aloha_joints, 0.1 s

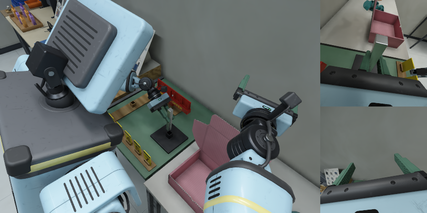R joints 23 118 12 121 55 -7 -104, 513 -305 610, 89 44 -7, 43 -89 -13, 110. L joints 66 40 -63 97 -78 46 -52, 491 54 162, 9 -85 -52, -99 -11 0, 19. Torso joints 471. Base. Camera 54 -479 974, 40 56 -73, 82 -57 1
[1.155, 0.700, -1.099, 1.694, -1.367, 0.809, -0.909, 0.18, 0.398, 2.067, 0.206, 2.119, 0.955, -0.123, -1.818, 1.00, 0.471, 0.000, 0.000, 0.000]

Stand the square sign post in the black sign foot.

[1.124, 0.688, -1.085, 1.669, -1.338, 0.796, -0.966, 0.00, 0.398, 2.066, 0.206, 2.119, 0.955, -0.123, -1.818, 1.00, 0.471, 0.000, 0.000, 0.000]
